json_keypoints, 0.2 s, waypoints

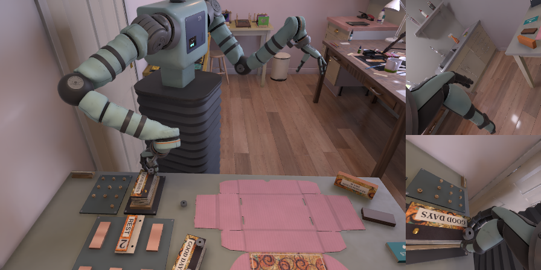R 70 -432 903, 0 0 -100, -96 28 0, 32, tips 12 17 105, 20 61 105, 5 62 105. L 526 183 1116, 0 0 -100, -100 0 0, 81, tips 13 10 103, 18 -89 104, 3 -90 105. Base. Camera 527 -976 1519, -34 75 -57, 92 40 -3
{"right": {"points": [70.6, -431.6, 1023.2, 95.2, -438.8, 903.2, 45.6, -424.3, 903.2], "thumb": [12.5, 17.2, 104.6], "index": [20.4, 61.3, 105.4], "middle": [5.2, 61.5, 105.1]}, "left": {"points": [525.8, 182.9, 1235.6, 475.2, 183.1, 1115.7, 575.8, 183.1, 1115.5], "thumb": [12.8, 10.3, 103.3], "index": [17.8, -89.0, 104.3], "middle": [3.4, -89.5, 105.2]}, "base": [0.0, 0.0, 0.000]}

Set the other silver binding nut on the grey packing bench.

{"right": {"points": [69.9, -432.0, 1023.9, 89.1, -448.5, 903.8, 50.2, -415.0, 904.0], "thumb": [12.3, 17.1, 104.6], "index": [20.3, 61.7, 105.3], "middle": [5.1, 61.3, 105.0]}, "left": {"points": [525.4, 183.3, 1235.8, 475.0, 183.3, 1115.9, 575.6, 183.4, 1115.8]}}
